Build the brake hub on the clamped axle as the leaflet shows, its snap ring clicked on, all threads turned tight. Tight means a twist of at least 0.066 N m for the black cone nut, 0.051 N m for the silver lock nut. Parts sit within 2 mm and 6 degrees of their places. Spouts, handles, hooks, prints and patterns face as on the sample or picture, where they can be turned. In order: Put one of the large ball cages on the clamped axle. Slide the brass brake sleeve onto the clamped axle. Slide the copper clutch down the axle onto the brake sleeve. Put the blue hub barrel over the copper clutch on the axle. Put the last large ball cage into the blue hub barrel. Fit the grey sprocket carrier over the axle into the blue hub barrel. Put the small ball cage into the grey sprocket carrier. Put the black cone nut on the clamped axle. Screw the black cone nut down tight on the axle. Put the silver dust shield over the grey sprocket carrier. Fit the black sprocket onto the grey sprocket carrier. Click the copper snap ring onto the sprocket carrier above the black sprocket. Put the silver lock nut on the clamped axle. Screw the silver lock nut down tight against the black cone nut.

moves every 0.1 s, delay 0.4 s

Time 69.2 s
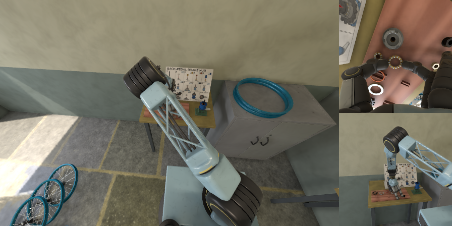C553 R503716432508600504534501406031t500471658i530618663m500525660r470619662e478571345

R500485500500500500500
R501472500t500504498m500495498r500492505
R503460500500499500500r500492504
R511451498500496500500
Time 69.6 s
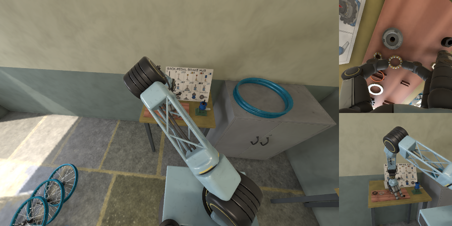C553 R503716432508600503534500406031t500471658i530612668m500525660r470614666e478571345

R521447496500493500500
R534452493500489500500
R543460491500486500500
R552472490500483500500
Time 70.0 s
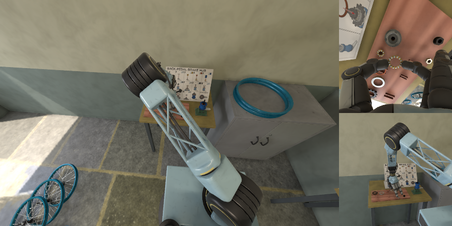C553 R504706432508600503535500406031t500471658i530609670m500525660r470604671e479565341

R557480489500481500500
R559485489500480499500e538476501
R559487488500480499500e538478501
R558487488500481500500
